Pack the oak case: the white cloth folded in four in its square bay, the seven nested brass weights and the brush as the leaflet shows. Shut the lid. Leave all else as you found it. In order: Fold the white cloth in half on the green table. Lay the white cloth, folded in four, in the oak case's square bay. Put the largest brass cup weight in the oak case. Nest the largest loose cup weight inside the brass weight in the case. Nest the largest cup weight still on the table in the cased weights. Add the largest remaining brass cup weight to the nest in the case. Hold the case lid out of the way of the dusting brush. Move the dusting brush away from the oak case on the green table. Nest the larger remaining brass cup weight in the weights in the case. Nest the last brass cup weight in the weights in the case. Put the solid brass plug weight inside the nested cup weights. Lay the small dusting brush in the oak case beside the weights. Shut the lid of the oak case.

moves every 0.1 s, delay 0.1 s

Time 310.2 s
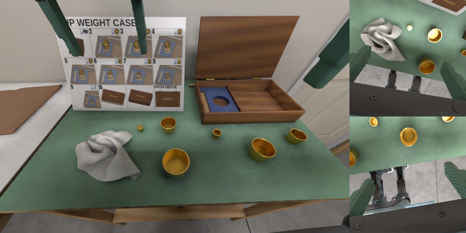C547 R556521284500600500600500508110e621505266 L470522312500600501600500507110e410505278

R500484500e500483498 L500484500e502483498
R500482501e500481498 L500482500e502481497
R500479501e499479497 L500479500e502479497
R500480500e499479497 L500479500e502480497
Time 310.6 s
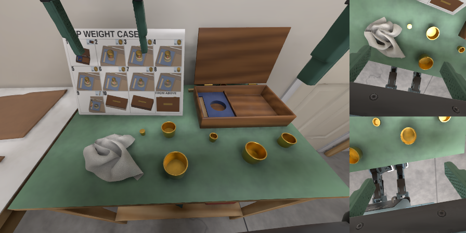C547 R556521287500600500600500508110e620505267 L470523314500600501600500507110e411505279

R500480499e500480497 L500480500e502480497
R500480500e499480497 L500480500e502479497
R500481500e500480497 L500481500e502480497
R500480500e499480498 L500480500e502480497
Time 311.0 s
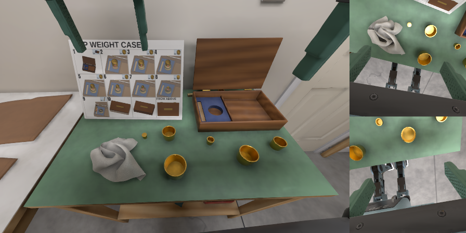C547 R556521289500600500600500508110e619505268 L470522316500600501600500507110e412505280

R500479500e499480498 L500479500e502479497
R500480500e500480497 L500480500e502479497
R500481500e500480497 L500481500e502480497
R500481501e499480498 L500481501e502481497
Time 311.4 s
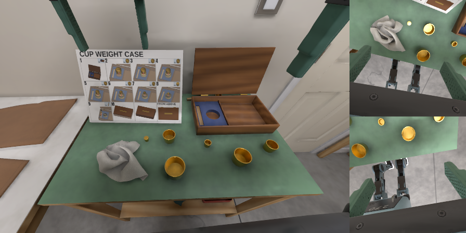C547 R556522291500600500600500508110e619506270 L470523319500600501600500507110e412505281

R500483501e500481498 L500483501e502482498
R500488501e501483497 L500489501499500500500e500484498
R500493501499500500500e501489498 L500495501e500491499
R500499501
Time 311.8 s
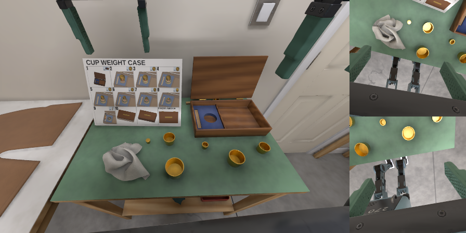C547 R555525295500600500600500508110e619507272 L470526323500600500600500507110e412507284

hold
L500499500
hold
hold
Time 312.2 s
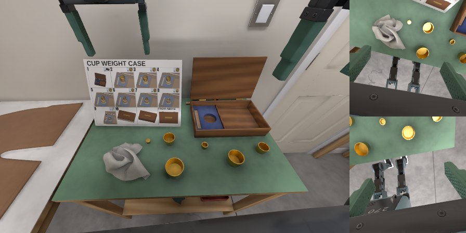C547 R556525296500600499600500508110e619507272 L470527323500600500600500507110e412507284

L500499500
B498504499
B495510498
B492517497
B489523496
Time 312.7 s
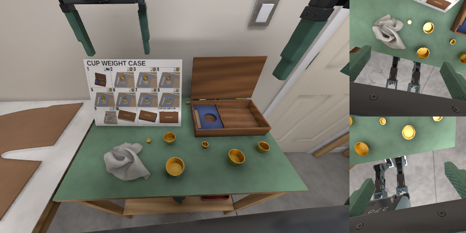C547 R555525296500600499600500508110e618506272 L469527323500600500600500507110e412507283

B486527496
B484531495
B484534494
B483535494
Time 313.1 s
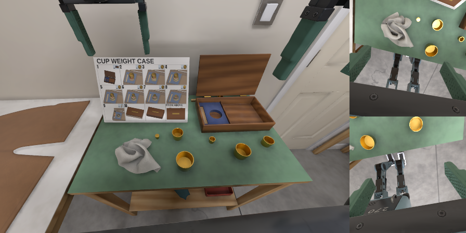C547 R555525296500600499600500508110e619506272 L469527323500600500600500507110e412507284

B483535494
B483534494
B485531494
B486528495
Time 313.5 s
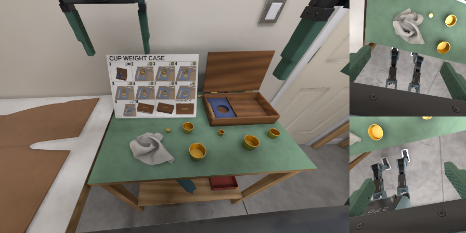C547 R556525296500600500600500508110e619507272 L470527323500600500600500507110e413507284

R501500501 B488524496
B491519497
B494513498
B497506499
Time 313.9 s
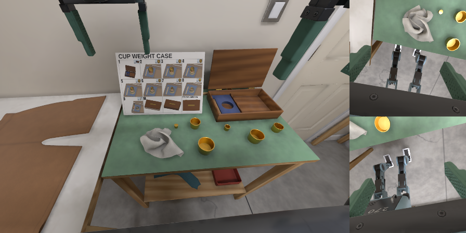C547 R556525296500600500600500508110e619507273 L470527323500600501600500507110e413507284

hold
hold
hold
hold
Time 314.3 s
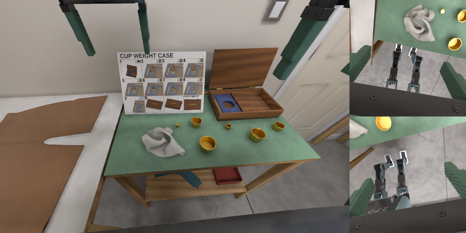C547 R555525296500600500600500508110e618506272 L469527323500600501600500507110e412507284

R498501500500500500460 L499502500500501500460
R493511502500499500460 L499511500500508500460e494500498
R487523504500499500460 L499521501500517500460e489498495
R481532505500498500460 L497529502500523500460e487498494
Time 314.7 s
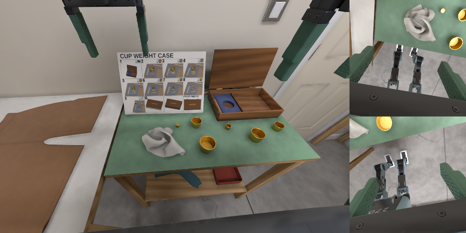C547 R554527296500600500600500509090e618507273 L470529323500600500600500502095e411507284

R477538506500498500460 L497535503500527500460e488504497
R475541506500498500471 L497537503500529500466e488513501
R475541507500497500500 L497538502500530500500
R475541507 L497538502500530500500
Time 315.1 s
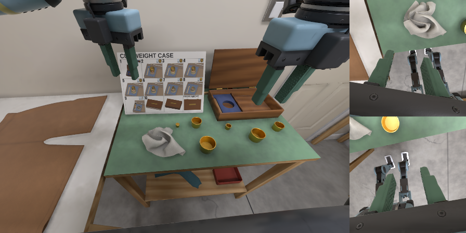C547 R545543298500600499599500511033e615511279 L468543324500600500593500464037e406509283

R475542507501498501500 L497538502500530500500
R476541506501497501500 L497538502500529500500
R476541506500497500500e482512517 L497538502500529500500e491521504
R475541506500497500500e481511517 L497538503500530500500e493519503
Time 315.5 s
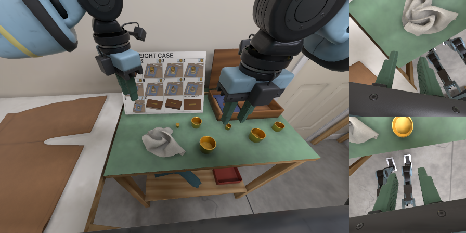C547 R534561301500600500599500515033e609517287 L467560325500600500568500427032e402520285

R475541507 L496538502500530500500
R475540507500498501500 L496538502500529500500
R475541506500497501500 L497539502499529500500
R476541506501497500500 L497538502500530500500
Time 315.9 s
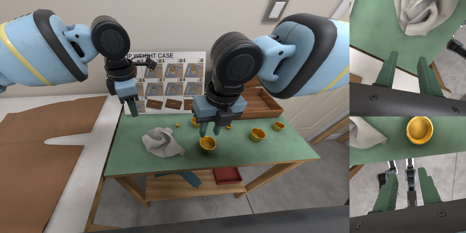C547 R523579304500600499598500519033e599523295 L466577326500600500529500404032e399529286

R476541507501498500500 L497538502500530500500
R476540507501498500500e476517512 L497537502500529500500
R477538506500498501500 L497536503500528500500
R481531504500498501500 L497530502500523500500
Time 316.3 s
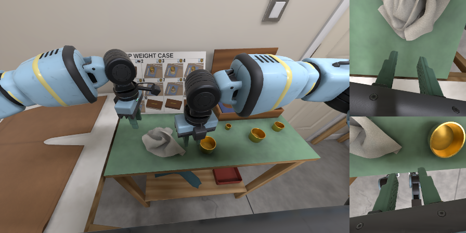C547 R513597307501600500598499522033e588532301 L465593326500600500485500401032e398539287

R486523503 L498522501500517500500
R493512502501499500500 L499511500500509500500
L500504500500503500500
hold
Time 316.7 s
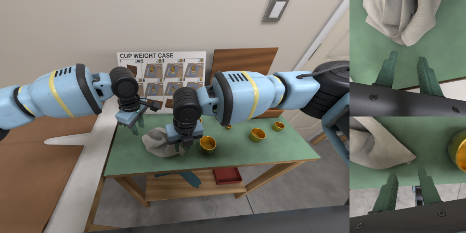C547 R507607309500600500597500524033e582538304 L464603327500600499460499408032e398544286

hold
hold
R499500500
R500503500500499500496 L500501499503502498492
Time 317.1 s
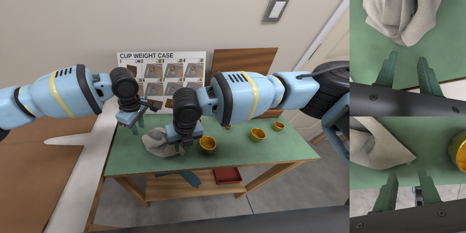C547 R507607309500600500597500524033e582538304 L464603327500600500459500409032e398544287

R501508499500496500500 L500503497507506494500
R501512499499495500500 L499506495511510490500
R501515499499495500500 L499508493514514487500
R501516499500496500500 L499508492516516486500
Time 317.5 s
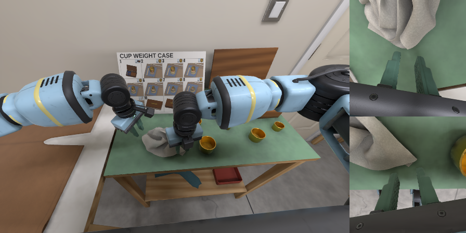C547 R507611308500600500596500530029e582540304 L464605325511599511450515415024e391546283

R501516500 L500507492516516485500
R500514500 L501507492516516485500
R500512500 L500507491517515485500
R500509500 L500506490517515485500
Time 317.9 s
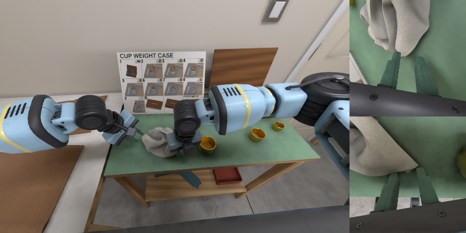C547 R507618308500600500595500532029e582544304 L464608322537588528439546436024e377553270

R500507500e499500500 L500506490516515485500
R500506500 L500505491514514487500
R500505500 L500504493511511490500
R500505500 L500503495507507494500
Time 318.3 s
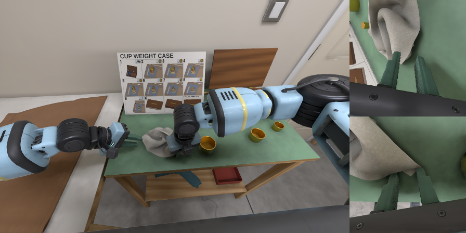C547 R507621309500600500595500532029e581545304 L464610318561571536440571462024e367559256

R500504500500499500497 L500501499503503497500
R501504500500499500509
R501504500499500500500
hold
